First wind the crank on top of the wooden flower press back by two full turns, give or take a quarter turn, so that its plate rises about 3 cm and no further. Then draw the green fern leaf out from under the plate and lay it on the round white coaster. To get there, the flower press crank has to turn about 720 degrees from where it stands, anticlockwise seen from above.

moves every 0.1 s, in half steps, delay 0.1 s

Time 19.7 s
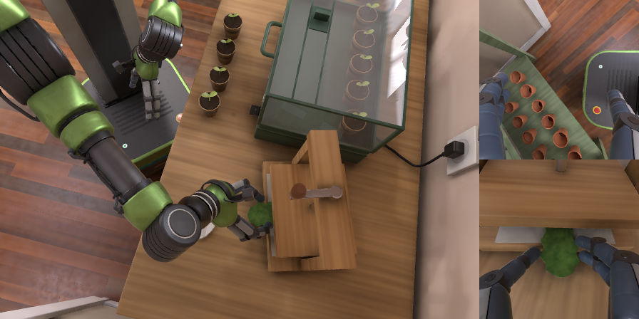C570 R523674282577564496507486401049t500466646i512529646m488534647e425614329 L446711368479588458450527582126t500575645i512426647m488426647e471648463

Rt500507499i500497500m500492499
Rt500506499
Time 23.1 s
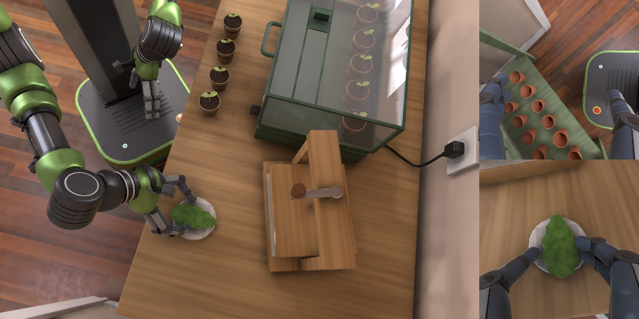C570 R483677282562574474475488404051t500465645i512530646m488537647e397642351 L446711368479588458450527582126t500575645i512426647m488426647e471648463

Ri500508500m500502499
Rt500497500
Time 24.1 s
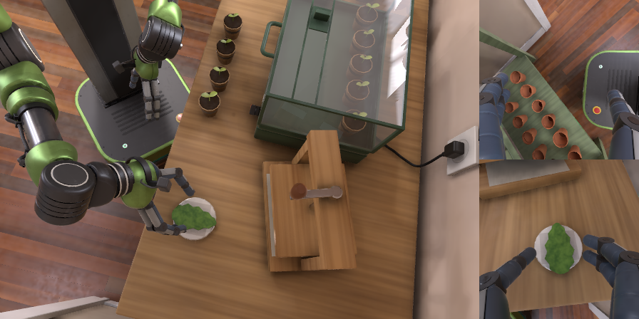C570 R482666283562574474475488404062t500460645i512539647m488539647e397642351 L446711368479588458450527582126t500575645i512426647m488426647e471648463

R484400512
R486416511
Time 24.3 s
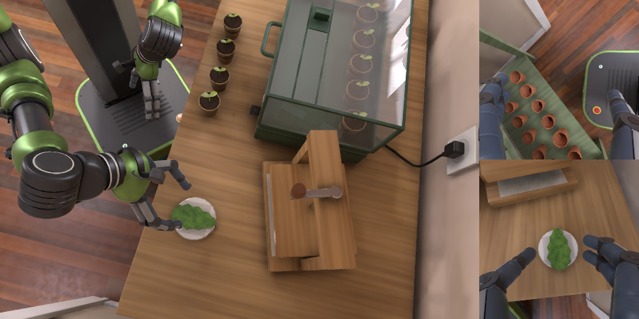C570 R480657284562574474475488404062t500460645i512539647m488539647e397642350 L446711368479588458450527582126t500575645i512426647m488426647e471648463

R491448508
hold
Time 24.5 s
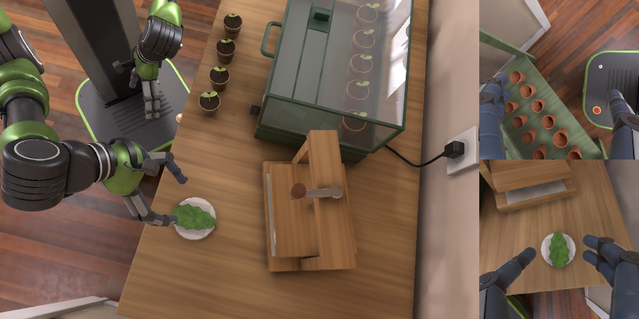C570 R479650285562574474475487404062t500460645i512539647m488539647e397641349 L446711368479588458450527582126t500575645i512426647m488426647e471648463

hold
hold
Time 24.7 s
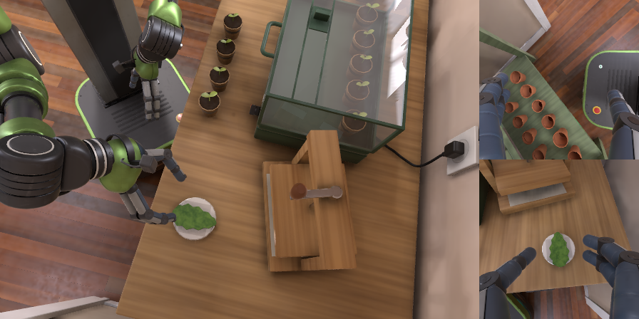C570 R479648285562574474475488404062t500460645i512539647m488539647e398641349 L446711368479588458450527582126t500575645i512426647m488426647e471648463

hold
hold
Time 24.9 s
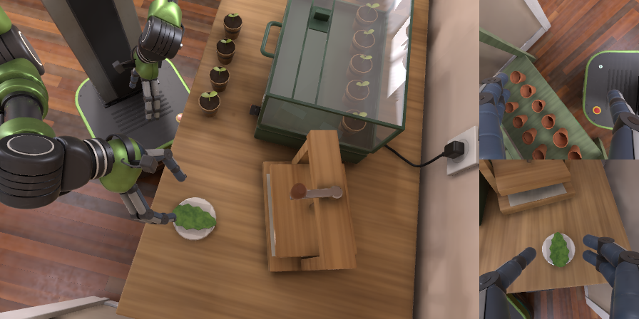C570 R479648285562574474475488404062t500460645i512539647m488539647e398641349 L446711368479588458450527582126t500575645i512426647m488426647e471648463

hold
hold
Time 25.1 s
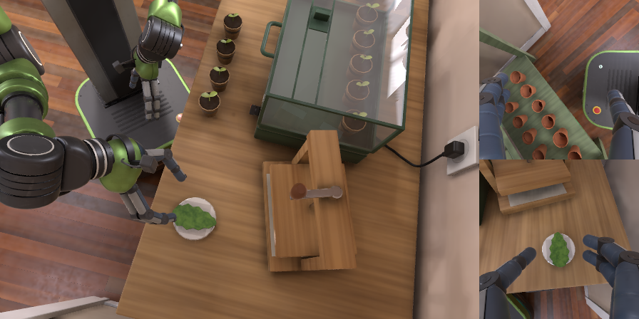C570 R479648285562574474475488404062t500460645i512539647m488539647e398641349 L446711368479588458450527582126t500575645i512426647m488426647e471648463

hold
R499498501
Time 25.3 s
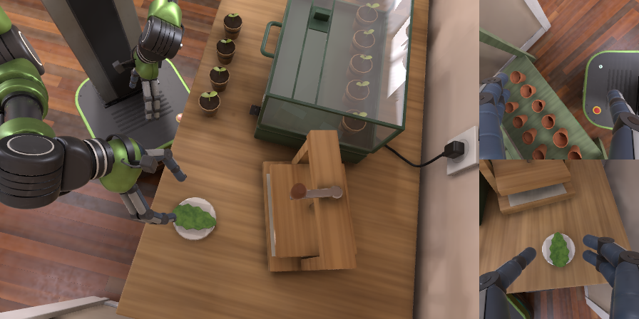C570 R479648285562574474475488404062t500460645i512539647m488539647e398641349 L446711368479588458450527582126t500575645i512426647m488426647e471648463

done
